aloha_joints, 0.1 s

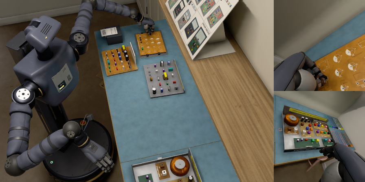R joints 68 57 -46 113 -119 92 -136, 544 -277 224, 0 0 -100, 100 0 0, 96, tips 15 -12 123, 21 106 124, 4 106 125, -13 107 122, -28 104 102. L joints 71 118 -106 80 101 -20 7, 214 800 38, 5 4 -100, -68 -73 -6, 0, tips 16 -39 124, 16 -54 125, 6 -45 63, -10 -43 56, -22 -41 51. Torso joints 635. Base. Camera 1069 -729 1486, -35 53 -77, 87 50 -6
[1.241, 2.061, -1.842, 1.399, 1.765, -0.347, 0.130, 0.00, 0.016, -0.039, 0.124, 0.016, -0.054, 0.125, 0.006, -0.045, 0.063, -0.010, -0.043, 0.056, -0.022, -0.041, 0.051, 1.192, 1.000, -0.811, 1.980, -2.081, 1.605, -2.374, 1.00, 0.015, -0.012, 0.123, 0.021, 0.106, 0.124, 0.004, 0.106, 0.125, -0.013, 0.107, 0.122, -0.028, 0.104, 0.102, 0.635, 0.000, 0.000, 0.000]

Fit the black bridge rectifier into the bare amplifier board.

[1.252, 2.054, -1.858, 1.388, 1.773, -0.339, 0.119, 0.00, 0.020, -0.060, 0.116, 0.020, -0.033, 0.115, 0.006, -0.045, 0.063, -0.011, -0.043, 0.055, -0.022, -0.041, 0.051, 1.192, 0.999, -0.811, 1.979, -2.082, 1.605, -2.375, 1.00, 0.015, -0.012, 0.123, 0.021, 0.106, 0.124, 0.004, 0.106, 0.125, -0.013, 0.107, 0.122, -0.028, 0.104, 0.102, 0.635, 0.000, 0.000, 0.000]
